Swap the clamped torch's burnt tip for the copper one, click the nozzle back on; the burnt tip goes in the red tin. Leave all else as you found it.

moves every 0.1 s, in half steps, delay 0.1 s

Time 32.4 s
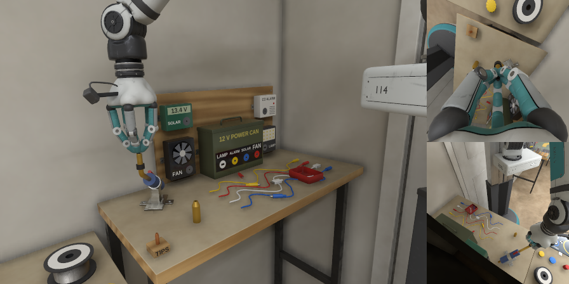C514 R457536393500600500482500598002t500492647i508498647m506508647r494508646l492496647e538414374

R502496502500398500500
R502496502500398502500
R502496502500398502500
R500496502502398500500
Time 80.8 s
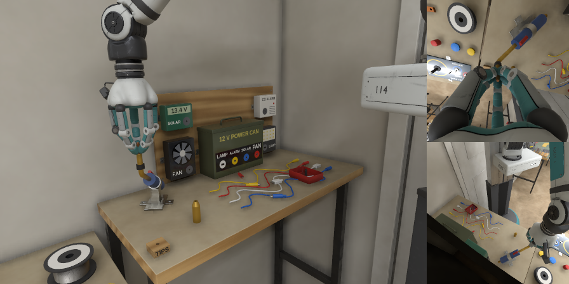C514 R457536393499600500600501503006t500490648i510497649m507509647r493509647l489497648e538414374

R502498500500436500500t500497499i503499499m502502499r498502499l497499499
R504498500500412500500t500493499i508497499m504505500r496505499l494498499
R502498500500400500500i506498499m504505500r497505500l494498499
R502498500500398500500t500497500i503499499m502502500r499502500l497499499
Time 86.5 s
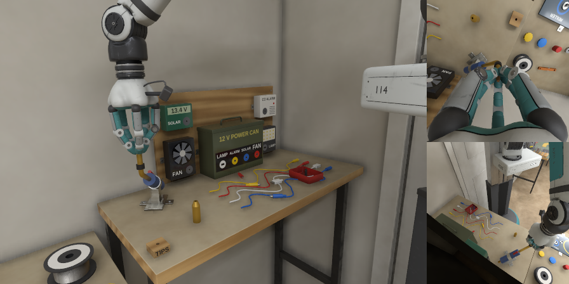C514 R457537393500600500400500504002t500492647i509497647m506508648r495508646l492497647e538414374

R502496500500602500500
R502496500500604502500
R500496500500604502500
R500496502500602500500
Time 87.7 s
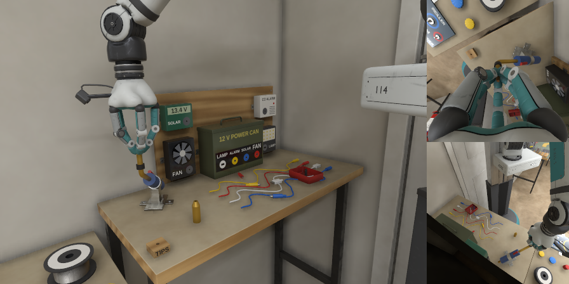C514 R457537393500600500571500570002t500492647i509497647m505508648r495508646l492497647e537414374

R502496502500602502500
R502496502500602500500
R502496502500576500500
R502496502500534500500
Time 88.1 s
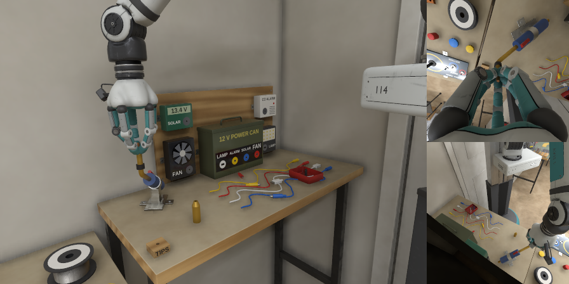C514 R456537393500600500600500503002t500492647i508497647m505508648r495508646l492497647e537414374

hold
hold
Rt500511494i485506490m489486489r507487491l517505489
R502496500500496500500t500503498i496502497m497496497r502496497l505502497
R502496500500488500500t500499500i501500500m500501500r500501500l499500500
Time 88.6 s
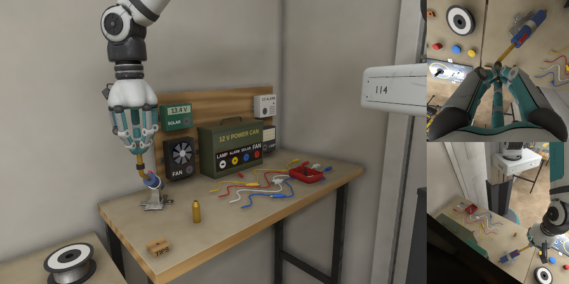C514 R456537393500600500600500495003t500491647i509497647m505508648r495508647l491497648e537414374

R504496502500478500500
R504496502500470500500t500499500i500499500m500500499r500500499
R502496500500460500500i500499499m501500499r500500499l500500499
R502498500500436500500t500498499i502499499m502502499r498502499l498499499
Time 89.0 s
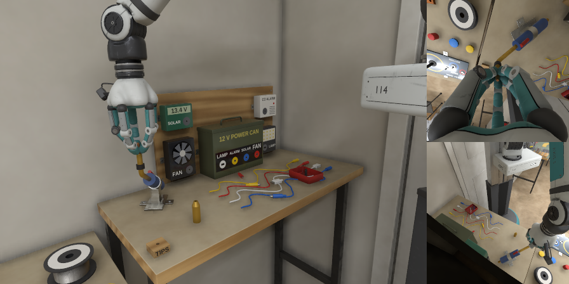C514 R457536393500600500599500513007t500489648i511497648m506509648r494510647l489496648e538414374

R502498500500412500500t500495499i504498499m505505499r496505499l494498498
R502498500500400500500m503504499r496504500
R502498500500398500500m502502500r498502501l497499500
R502498500500398500500i501500500
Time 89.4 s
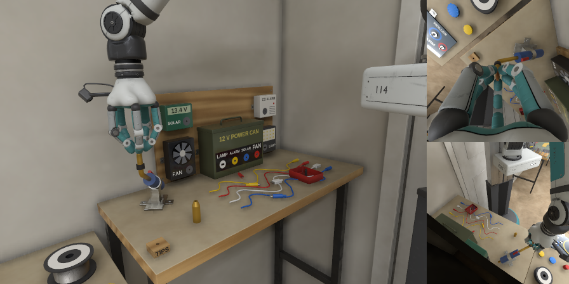C514 R456536393500600500570500572016t500484647i514495646m509513646r490514646l485495646e538414374

R502498500500398500500
R504498500500398500500
R504498500500398500500
R502498500500398500500
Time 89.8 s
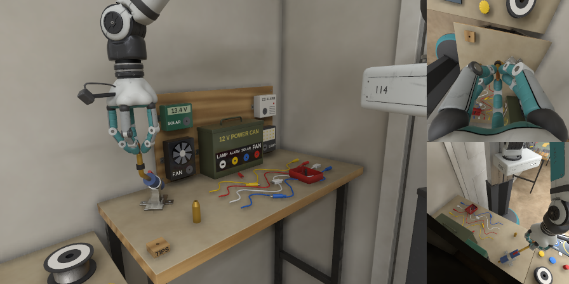C514 R457536393500600500500500600017t500484647i515495646m510513647r490514647l484495647e538414374

R502498502500398500500
R502500502500398500500
R502498500500398500500
R502498500500398500500
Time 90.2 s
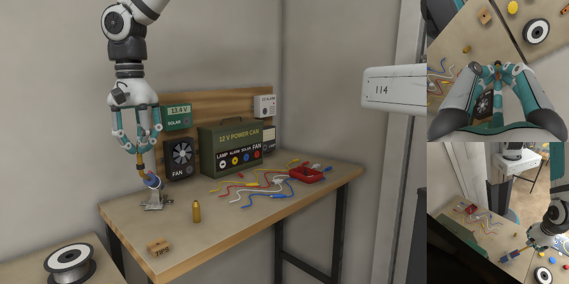C514 R457536393500600500424499565017t500484647i515495646m510513647r490513647l484495647e538414374

R502498500500398500500
R502498500500398500500
R502498500500398500500
R502498500500398500500
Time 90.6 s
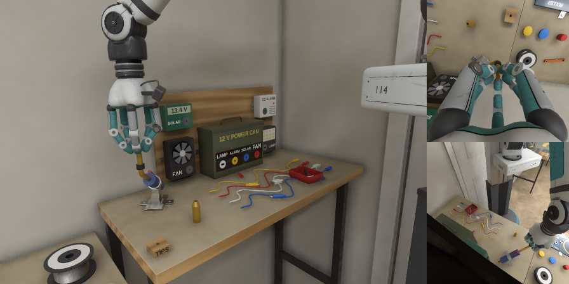C514 R456536393499600500400499502017t500484647i515495646m510513647r490513647l484495647e538414374

R502498502500398500500
R502498502502398500500
R502498500502398500500
R502498498500398500500
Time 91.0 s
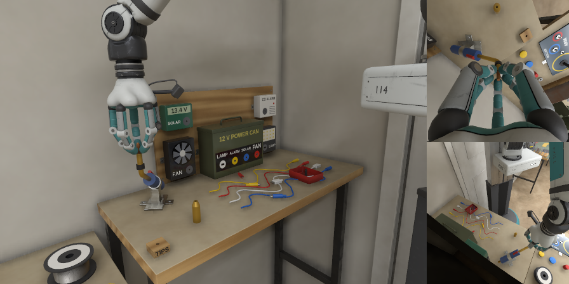C514 R456536393500600500427500432017t500484647i515495646m510513647r490513647l484495647e538414374

R502498500500398500500
R504498502500400500500
R504498500500400500500
R502498500500398500500
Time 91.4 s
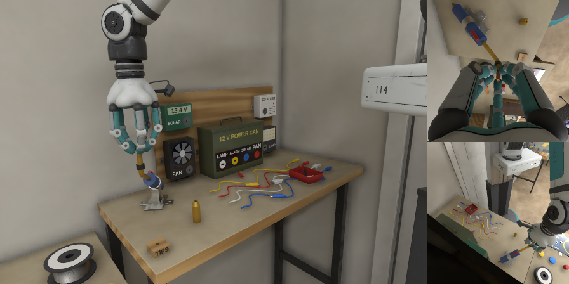C514 R457536393500600500494500400017t500484647i515495646m510513647r490513647l484495647e538414374

R502498500502398500500
R502498500502398500500
R502498500500398500500
R502498500500398500500
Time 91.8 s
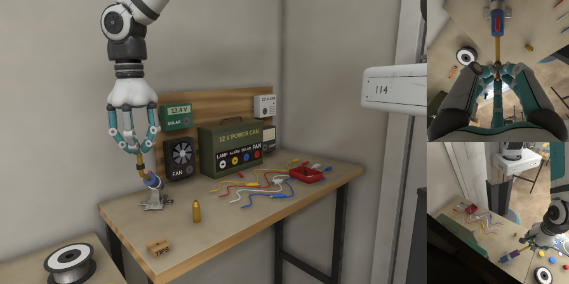C514 R457536393500600501566501425017t500484647i515495646m510513647r490513647l484495647e538414374

R502498502500424500500
R502498500500466500500
hold
hold
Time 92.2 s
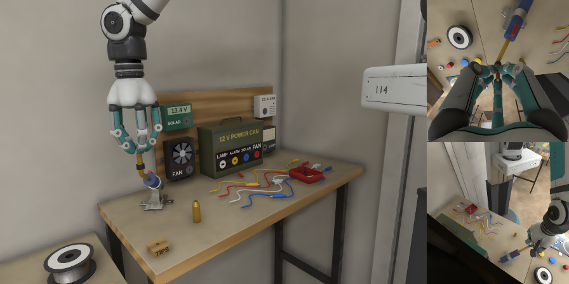C514 R456536393500600500592500460017t500484647i515495646m510513647r490513647l484495647e538414374

Rl501501500
Rt500504500i497501500m498497500r502497500l504502500
R502498502500502500500t500505500i495501500m497496500r503496500l505502500
Rt500505500i495502500m497496500r503495500l506502500
R502500500500504500500t500505500i495502500m497495500r503495500l506502500
